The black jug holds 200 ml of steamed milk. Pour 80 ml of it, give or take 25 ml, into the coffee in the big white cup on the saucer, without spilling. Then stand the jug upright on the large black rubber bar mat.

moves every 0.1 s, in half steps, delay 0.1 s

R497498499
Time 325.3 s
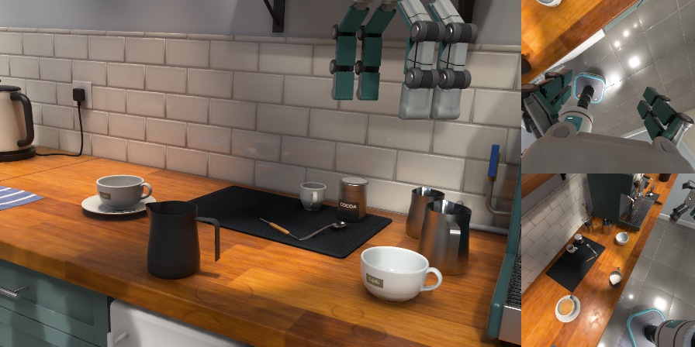C514 R530512371500600500527500404120e416409368

R494498506
R487500517500502500500
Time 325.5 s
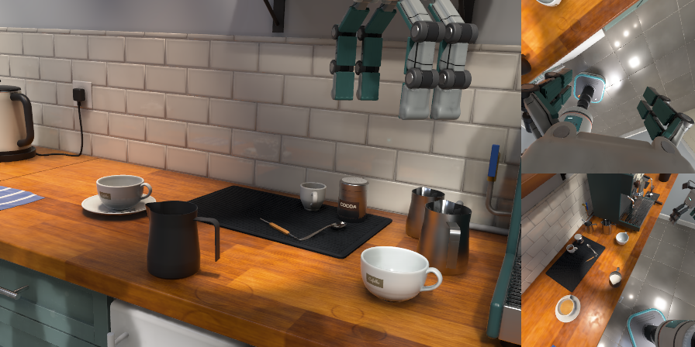C514 R530512372500600500527500404120e416409368

R475504537499504503500
R461508558499508504500
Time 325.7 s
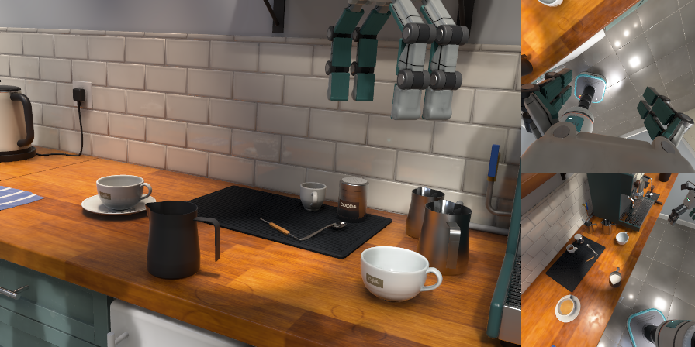C514 R527513375499600500525500403120e415409369

R453514576499510504500
R447520585498512507500
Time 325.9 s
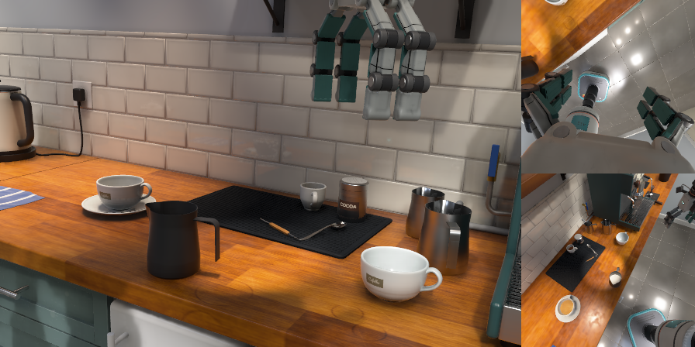C514 R522514384497600499522500402120e413408371

R446522587499514509500
R448526586501516508500
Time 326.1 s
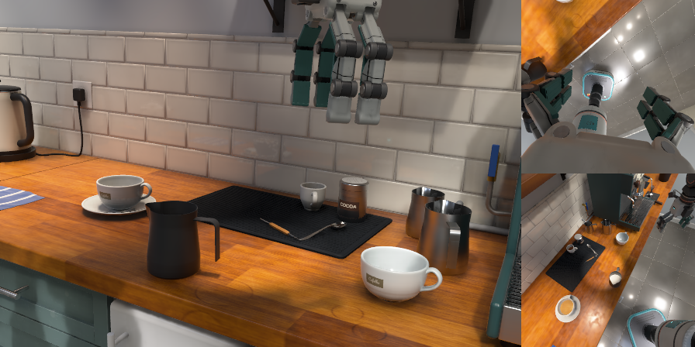C514 R517517394494600498516499401120e412408374

R448528586501516508500
R446530587500518511500
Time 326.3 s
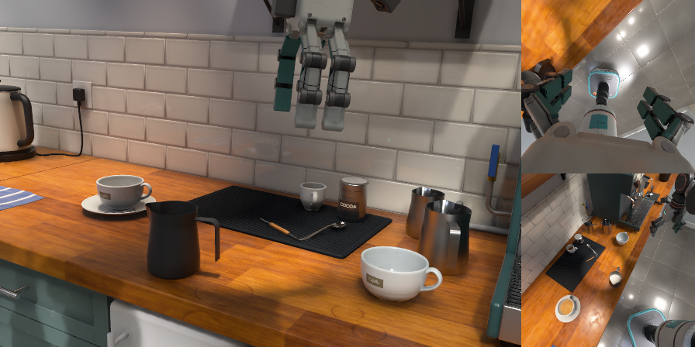C514 R511521403492600499510499400120e412408377

R448532586500518511500
R450536586501518510500
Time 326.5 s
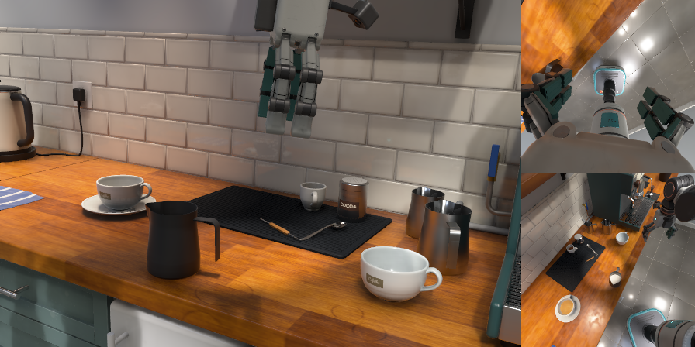C514 R505524413488599498503499400120e413409380

R449538584503518509500
R448538582504518511500
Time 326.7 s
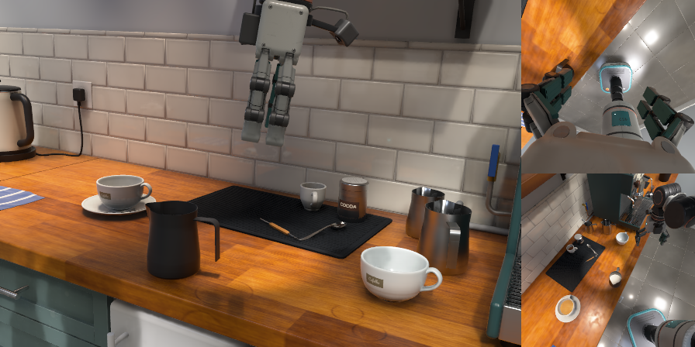C514 R500529423484599500496499400120e414410383

R450540581502520512500
R450542581501520510500
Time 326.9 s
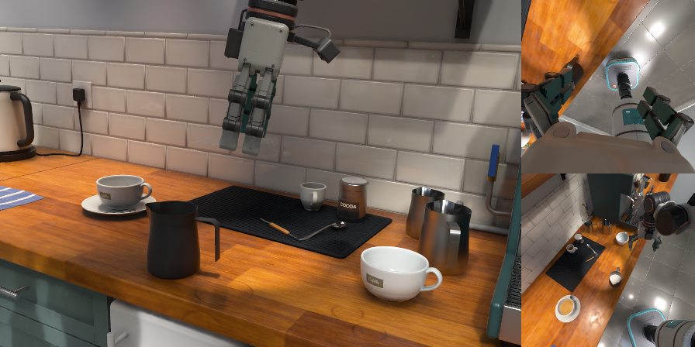C514 R494534432480598501488499401120e416411387

R450544579503518509500
R449546578504518511500
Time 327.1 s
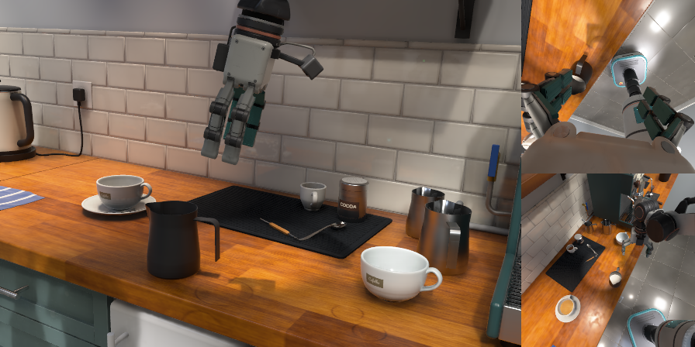C514 R489539442477597503481499402120e418413391

R450548575503516509500
R450550575505516509500
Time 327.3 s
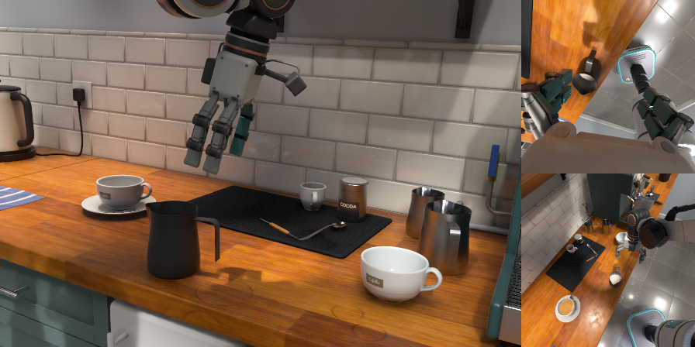C514 R483545450474596505475499403120e420416396

R451550571505514507500
R454548561504508505500
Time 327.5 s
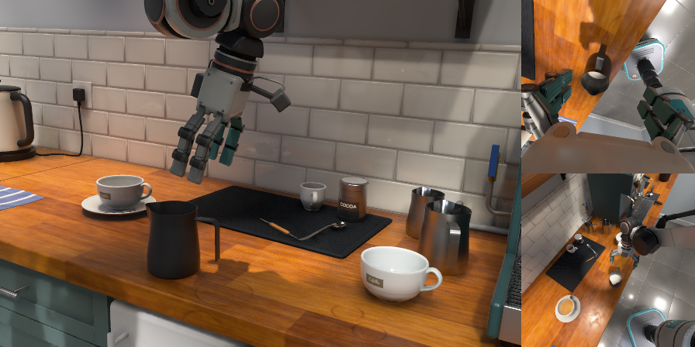C514 R478551458472596508470499405120e422418401

R465538544503504503500
R478524527
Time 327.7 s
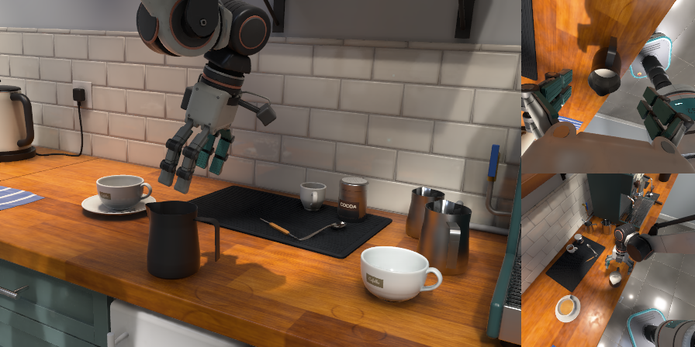C514 R474555464471595509468500405120e423421404

R488510513
hold
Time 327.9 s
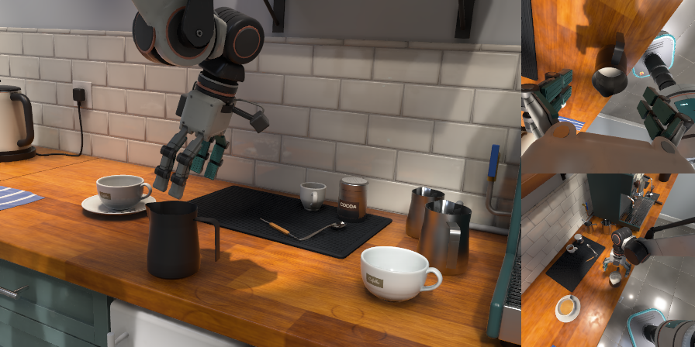C514 R472557466471595510468500405120e423421406

R499498498
hold
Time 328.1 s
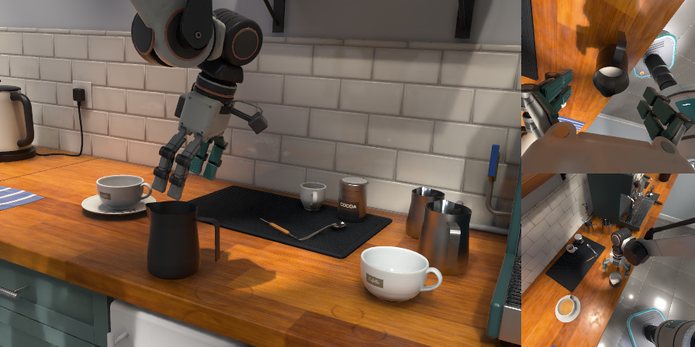C514 R472557466471595510468500405120e423421406

hold
hold
hold
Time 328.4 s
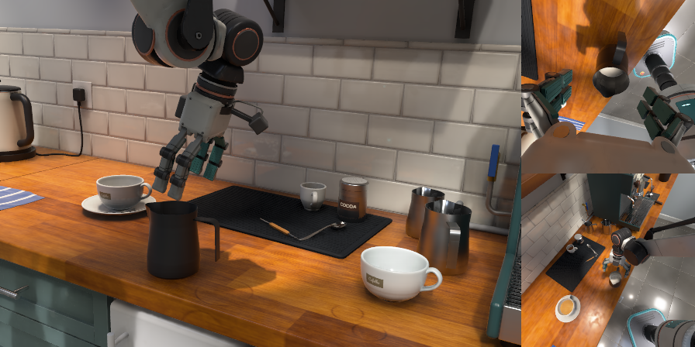C514 R472557466471595510468500405120e424422406

R498494494
hold
hold
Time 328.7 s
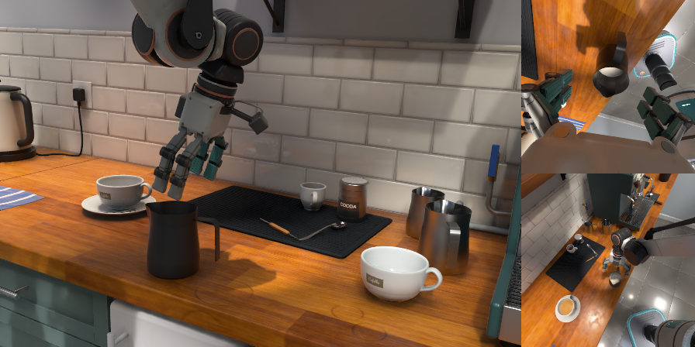C514 R472557466471595510468500405120e423421406

hold
R504502494
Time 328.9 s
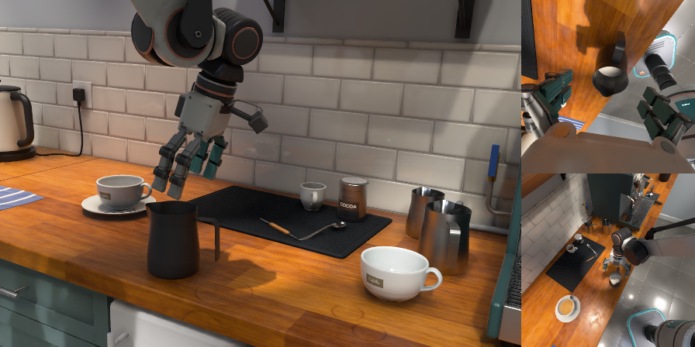C514 R472557466471595510468500405120e423421406

R507510489
R503530490
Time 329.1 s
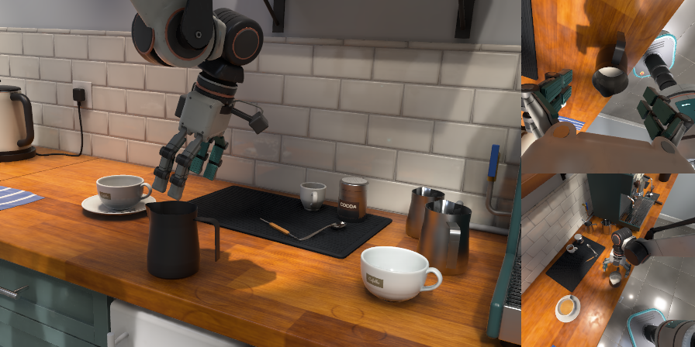C514 R473558465471595510468500405120e424422406

R496550495
R487566498
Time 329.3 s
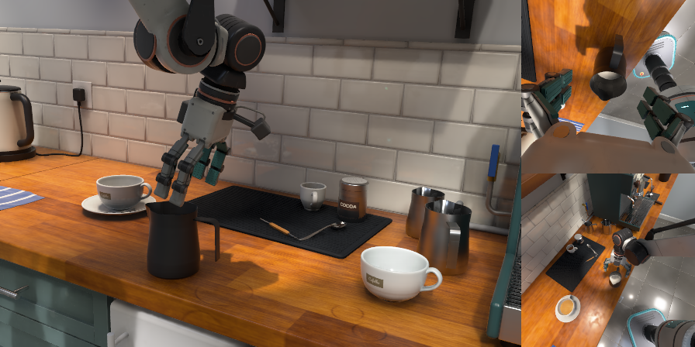C514 R473562464471595510468500405120e427425408

R480572503
R478566504
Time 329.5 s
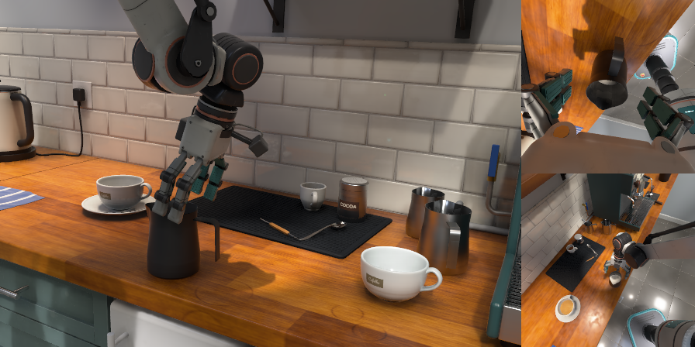C514 R472570465471595510468500405120e431429412

R480556503
R485536501
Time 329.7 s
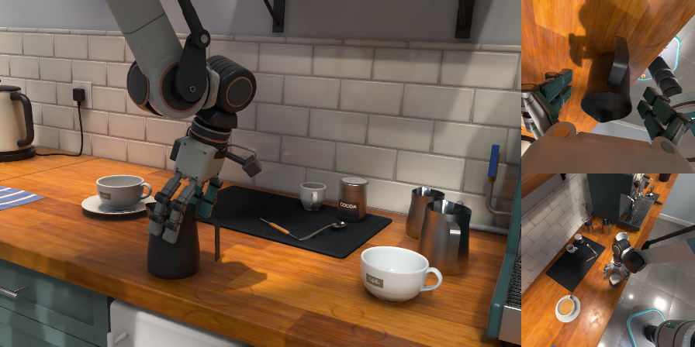C514 R469578466471595510468500405120e433433415

R491518499498500501460
R495508498498500501460
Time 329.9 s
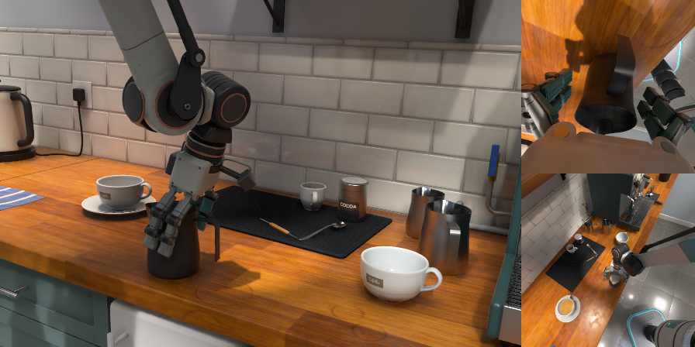C514 R468582466471595510468500405120e434435416

R497502499500500500460
R499498498502500499460
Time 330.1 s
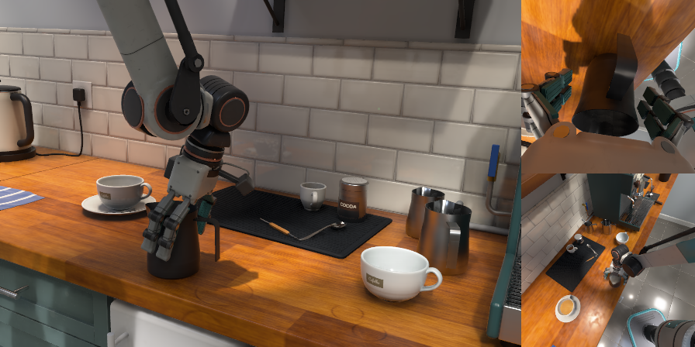C514 R468583466471595509468499405113e434436417

R499496498500500500460
R499496498500500500490
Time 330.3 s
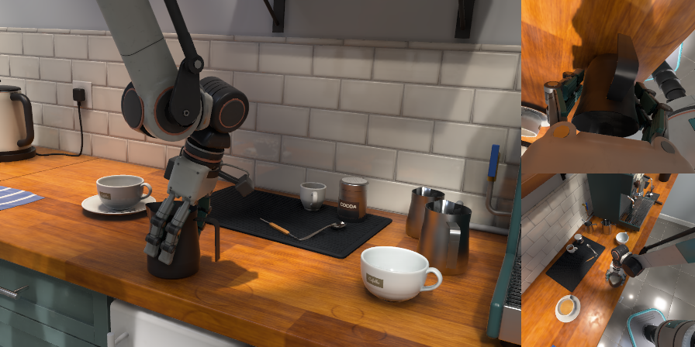C514 R468583466471595510468500405088e434436417

R499496498500500500490
R499496496500500500490
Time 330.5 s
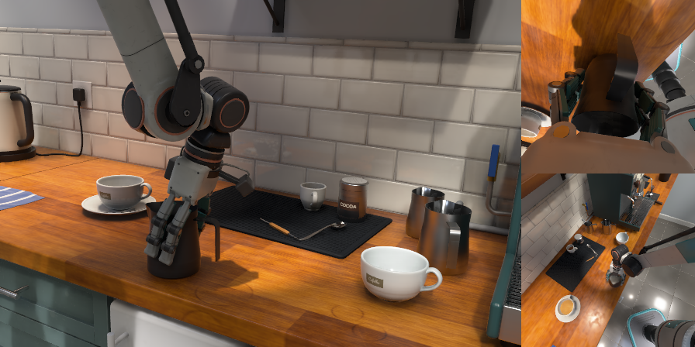C514 R468583466471595510468500405087e434436417

hold
hold
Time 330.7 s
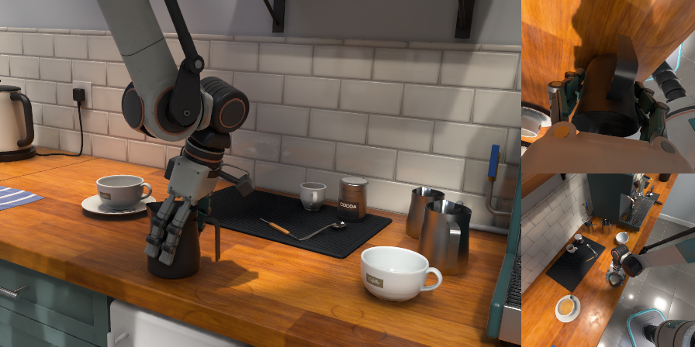C514 R468583466471595510468500405087e434436417

hold
hold
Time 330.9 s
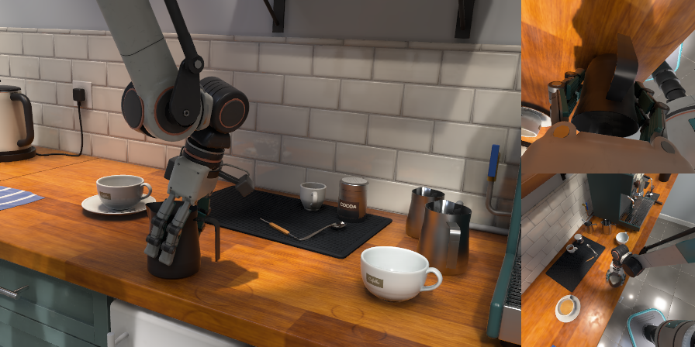C514 R468583466471595510468500405087e434436417

R497486499
R497474499
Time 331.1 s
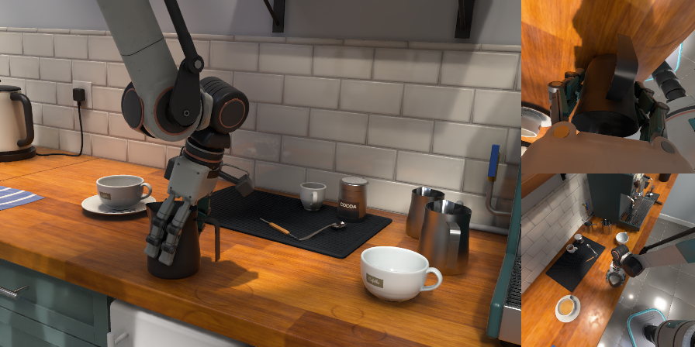C514 R468583466471595509468500405087e434435416

R499458498
R499446496
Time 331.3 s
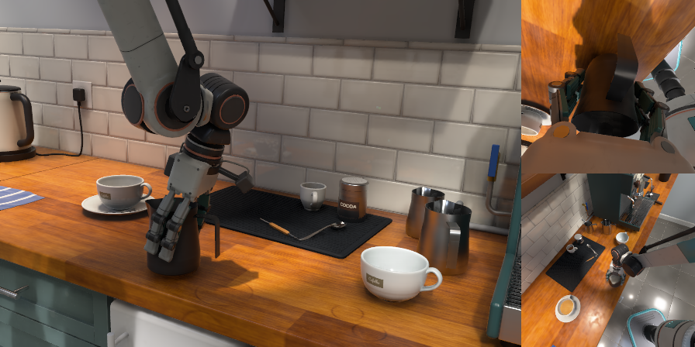C514 R468580466471595509468499405087e432432415

R499452496
R499468496
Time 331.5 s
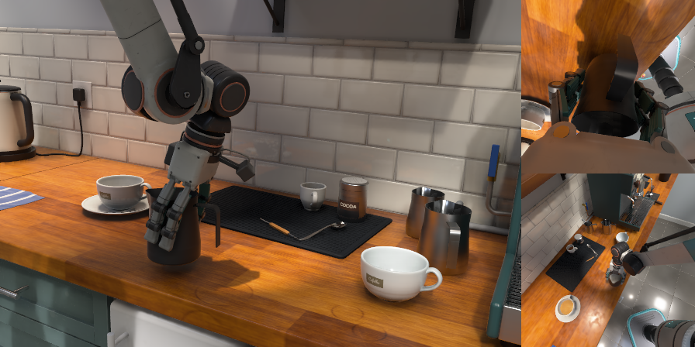C514 R468574466471595509468499405087e429429413

R499484498
R499492498
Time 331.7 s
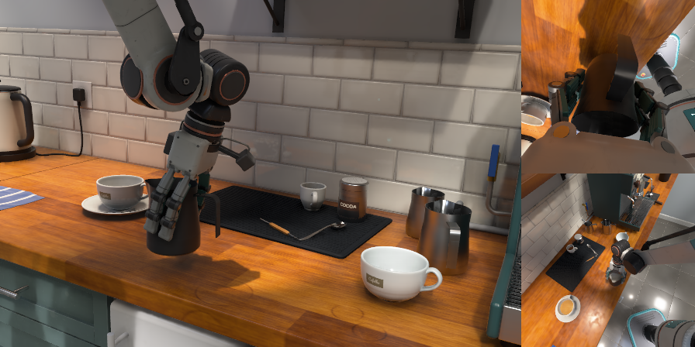C514 R468572466471595509468499405087e429428412

hold
hold
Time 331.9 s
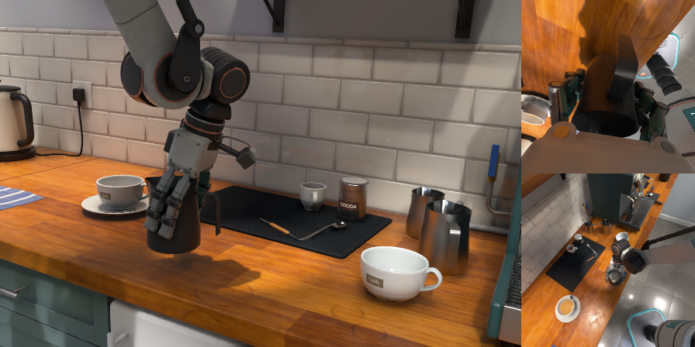C514 R468572466471595509468499405087e429428412

R496492506
R493488517
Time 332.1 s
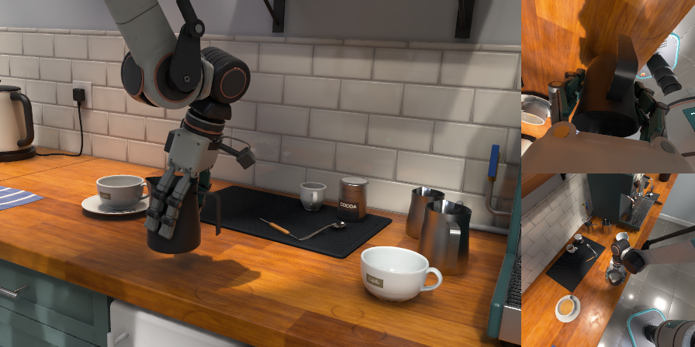C514 R468571466471595509468499405087e429428412

R491486533
R488482549
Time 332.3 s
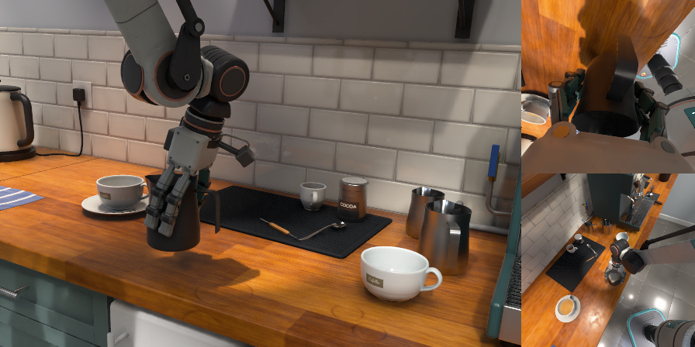C514 R467571469471595509468499405087e427428413

R484480569
R480478586501500497500
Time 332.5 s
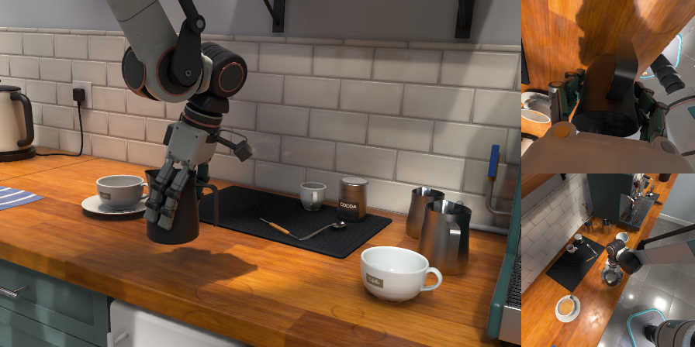C514 R466569476471595509468499405087e426429416

R478480595497500486500
R477482597493502475500
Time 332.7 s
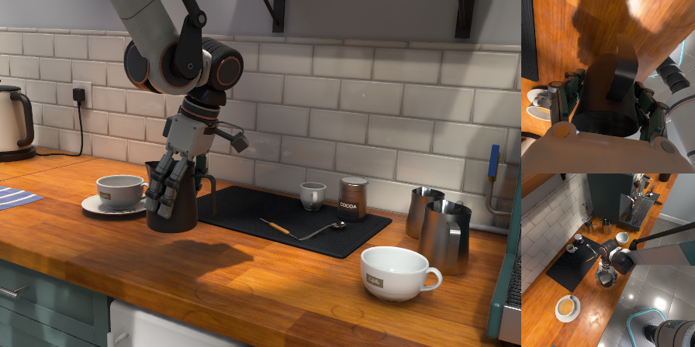C514 R464567486473596508468499405087e422429420

R473486592493502469500
R475488585492500465500
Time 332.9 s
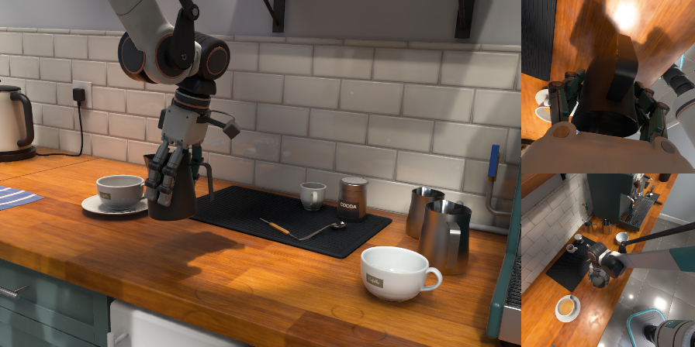C514 R461566497483598505467499406087e417430425

R478490580489500464500
R476492576489500464500
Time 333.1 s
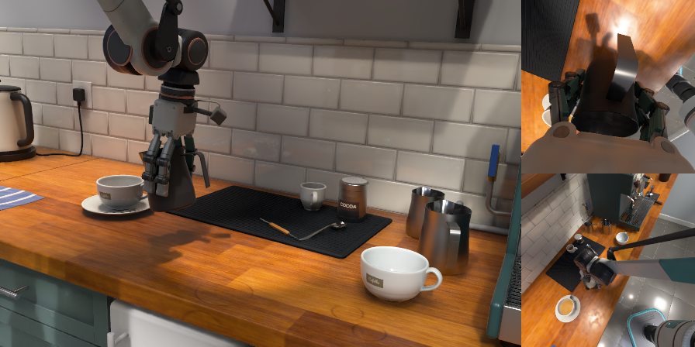C514 R459565507497600501467499406087e412431430

R476494574489500464500
R475494573489500464500
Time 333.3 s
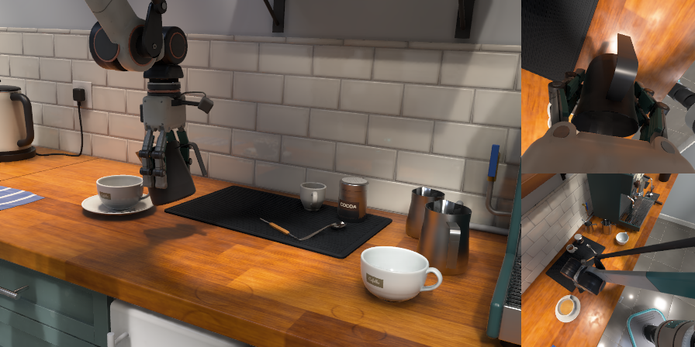C514 R456565515510599496467500406087e407434436

R473498569490500465500
R472500565491500467500
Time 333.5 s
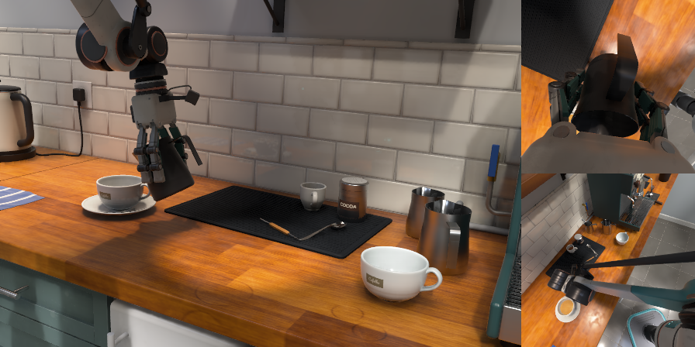C514 R454565524524597491467500406087e402438442

R473500556492500471500
R476500547494498477500
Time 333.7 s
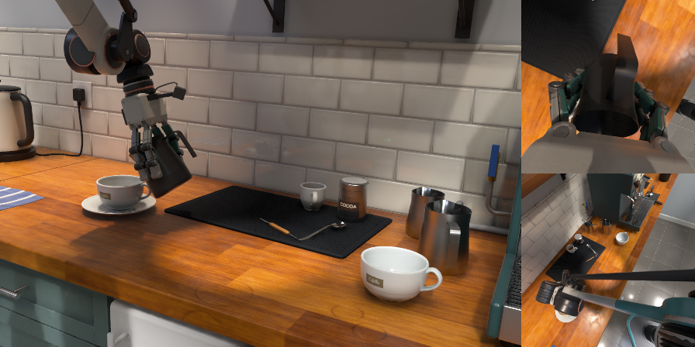C514 R451566531535593488467500406087e398443447

R482500532497498486500
R487500517499500492500
